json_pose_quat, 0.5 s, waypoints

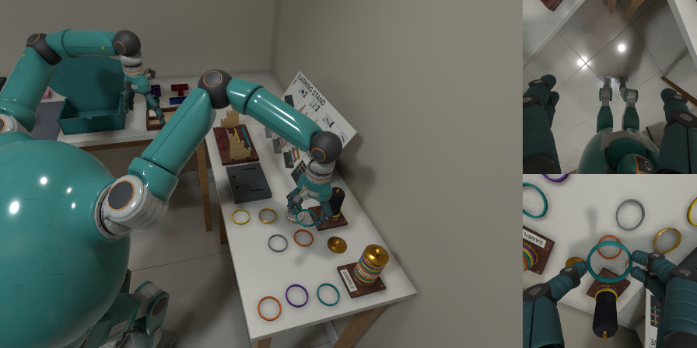R 351 -555 128, -1 1 -100, 23 97 0, 54, tips 0 -37 145, 12 35 146, -12 34 147. L 439 80 190, 0 0 -100, 0 -100 0, 126, tips 0 75 145, 12 -74 147, -12 -74 147. Base. Camera -178 -639 758, 67 29 -69, 45 -89 6
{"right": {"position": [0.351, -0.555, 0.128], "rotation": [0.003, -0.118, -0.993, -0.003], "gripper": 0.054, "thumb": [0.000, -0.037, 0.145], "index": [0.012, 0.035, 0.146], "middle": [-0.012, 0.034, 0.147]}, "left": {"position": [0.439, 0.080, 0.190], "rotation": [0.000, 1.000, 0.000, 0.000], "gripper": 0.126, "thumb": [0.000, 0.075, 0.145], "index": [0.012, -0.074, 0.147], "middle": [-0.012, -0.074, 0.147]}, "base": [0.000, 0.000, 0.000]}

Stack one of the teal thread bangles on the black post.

{"right": {"position": [0.484, -0.604, 0.158], "rotation": [-0.001, 0.000, -1.000, -0.002], "gripper": 0.039, "thumb": [0.000, -0.034, 0.145], "index": [0.012, 0.034, 0.146], "middle": [-0.012, 0.031, 0.146]}}
